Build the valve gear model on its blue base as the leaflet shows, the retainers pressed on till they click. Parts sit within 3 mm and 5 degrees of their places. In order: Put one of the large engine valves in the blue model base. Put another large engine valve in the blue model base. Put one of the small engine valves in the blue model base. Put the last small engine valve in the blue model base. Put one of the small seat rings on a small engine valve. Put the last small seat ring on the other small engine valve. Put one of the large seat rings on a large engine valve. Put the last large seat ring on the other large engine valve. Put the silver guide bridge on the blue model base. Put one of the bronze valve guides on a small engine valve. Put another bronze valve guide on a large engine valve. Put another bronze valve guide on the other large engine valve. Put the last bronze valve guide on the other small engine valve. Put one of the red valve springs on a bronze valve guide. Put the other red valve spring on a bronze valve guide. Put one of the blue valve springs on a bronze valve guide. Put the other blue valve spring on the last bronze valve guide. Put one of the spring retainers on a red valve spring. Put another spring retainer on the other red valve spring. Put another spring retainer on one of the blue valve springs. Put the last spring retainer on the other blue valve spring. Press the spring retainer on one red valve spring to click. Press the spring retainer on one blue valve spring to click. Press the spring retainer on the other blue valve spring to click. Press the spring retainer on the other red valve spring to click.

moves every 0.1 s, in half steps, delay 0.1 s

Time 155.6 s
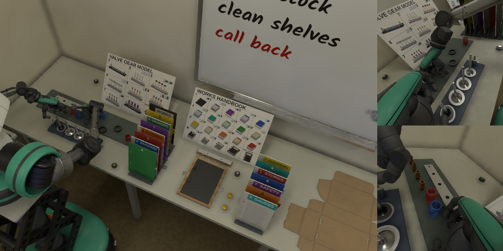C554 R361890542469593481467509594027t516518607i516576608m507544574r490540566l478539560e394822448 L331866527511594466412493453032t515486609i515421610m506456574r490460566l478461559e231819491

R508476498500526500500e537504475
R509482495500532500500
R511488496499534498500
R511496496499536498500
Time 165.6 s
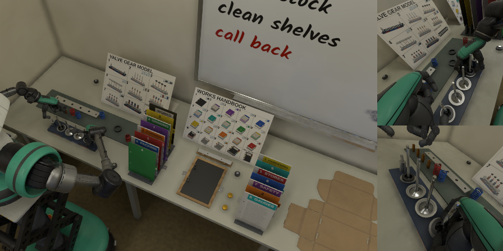C554 R371892508468594490483505598020t517522607i517570608m507544567r490541560l479540554e419829412 L331866527511594466412493453032t515486609i515421610m506456574r490460566l478461559e231819491

hold
Ri500498500
R500498500t501500500i500499500
Rt500499500i500501500
Rt500498500i500502500
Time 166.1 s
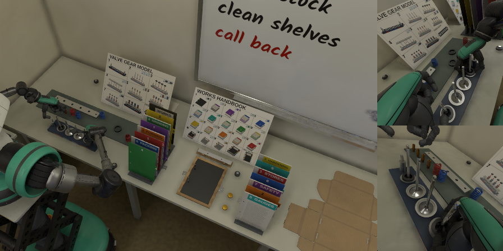C554 R371892508468594490483505598020t517522607i517570608m507544567r490541560l479540554e419829412 L331866527511594466412493453032t515486609i515421610m506456574r490460566l478461559e231819491

Rt499497500i500503500
Rt499496500i499503500
R500492500i499504500m500499503r500500502l500500502
R500486500t500499500m500499504r500498503l500499504
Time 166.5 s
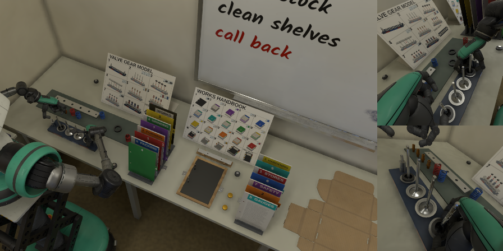C554 R371892508468594490483505598024t517519607i517573608m507544567r490541560l479540554e419829412 L331866527511594466412493453032t515486609i515421610m506456574r490460566l478461559e231819491

R500480500m500499505r500498503
R499480498m500500504r500499503
R500486500l500500502
Rr500500502
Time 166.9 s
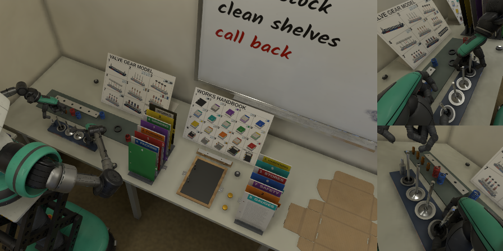C554 R371889508468594490484505599026t516518607i516576608m507543573r490540563l479539558e420828411 L331866527511594466412493453032t515486609i515421610m506456574r490460566l478461559e231819491

Rr500500502
hold
R500498500t499498500i500502499 L502500499
R504488498500502500500t499496502i499504502e509492500 L511498499500502500500
R511478499501506497500t499496502 L525496500500506500500
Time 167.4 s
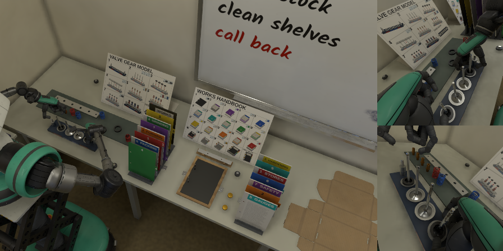C554 R371888508468594490483505598027t516518607i516576608m507544574r490540566l478539559e421828411 L331866526511594466412493453032t515486609i515421610m506456574r490460566l478461559e231819491

R524468498502510495500 L546496500500510500500
R538460498502514492500 L564496501500512500500
R554458495502520487500 L585498501500516500500
R566460496502526483500 L597502502501520502500
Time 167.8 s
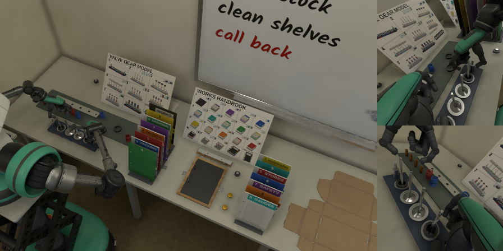C554 R376881508471596493491504599032t515514609i515580610m507544574r490540566l478539559e424825409 L340865527508593465409493459032t515486609i515421610m506456574r490460566l478461559e240823495

R572472495501530481500 L598514501501520502500
R575482496501530481500 L596530500500518500500
R575486496501530481500 L587548501502518499500
R572486497500530479500 L580560500502516499500
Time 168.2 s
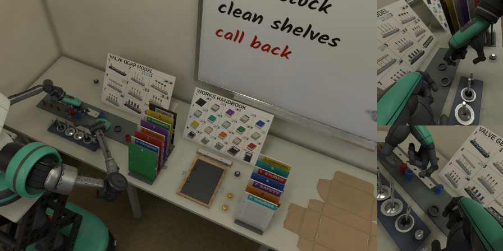C554 R392875507483599499512503599032t515514609i515580610m507544574r490540566l478539559e428822404 L360869527502593464404492473032t515486609i515421610m506456574r490460566l478461559e262827500

R565490499499526482500 L576568502502514499500
R554490498499522485500 L573572501502514499500
R538494498497516490500 L564566501502512499500
R524496498499510494500 L551554502502510499500
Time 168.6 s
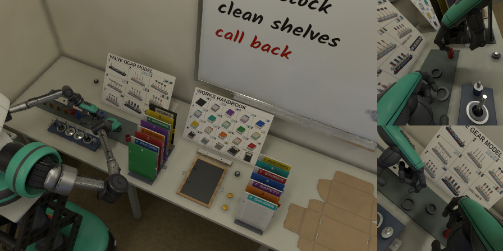C554 R406873506496600501532500595032t515514609i515580610m507544574r490540566l478539559e429820402 L377883527497593464402491485032t515486609i515421610m506456574r490460566l478461559e284827499

R512498500500504496500 L535538501502506499500
L522524502502502499500
L510512501
L503504501502500499500
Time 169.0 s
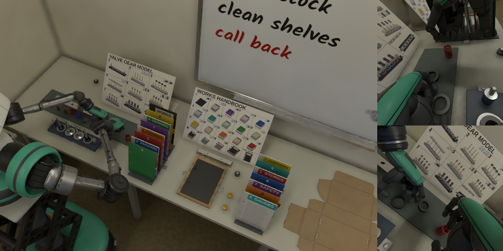C554 R410872506499600501536500593032t515514609i515580610m507544574r490540566l478539559e429820402 L385891527495593464401491491032t515486609i515421610m506456574r490460566l478461559e299823497

hold
hold
L498506501
L498514501503500501500
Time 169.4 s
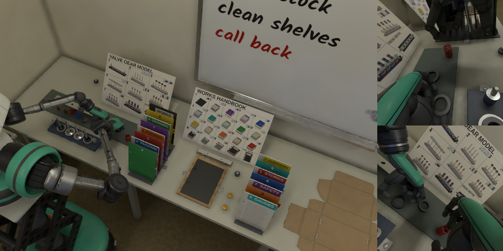C554 R410872506499600500536500593032t515514609i515580610m507544574r490540566l478539559e429820402 L386892527496593464401492491032t515486609i515421610m506456574r490460566l478461559e299823497

L498518501
L498516501
L500510500
L500506500
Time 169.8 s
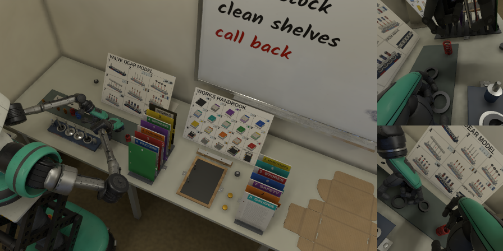C554 R410872506499600500536500593032t515514609i515580610m507544574r490540566l478539559e429820402 L386896527495594465401492491032t515486609i515421610m506456574r490460566l478461559e301823496

hold
Li499498500
hold
Li499497501
Lt501497498i500501499
L499506498498500501500t501495498i501504499
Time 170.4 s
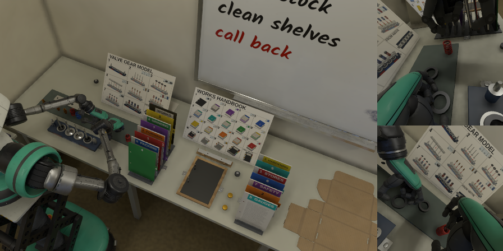C554 R409872506499600501536500593032t515514609i515580610m507544574r490540566l478539559e429820402 L386896527496594465401492491032t515486609i516422609m506456574r490460566l478461559e301823496

L499508498496500502500t501495498
L499508498i501505500
L497508499t500495500i500505501
Lt500501500i500500501
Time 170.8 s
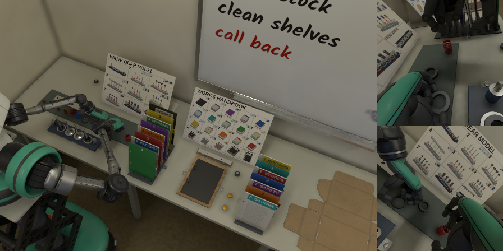C554 R410872506499600501536500593032t515514609i515580610m507544574r490540566l478539559e429820402 L386897527496593464401492491026t516482607i517425607m506456574r490460566l478461559e303822496

L496506497499500503500t500498499i500501500m500500499
Lt500496499i500503499m500500497r500500497l501499498
hold
Lt500496499i500504499m500500497l501499497
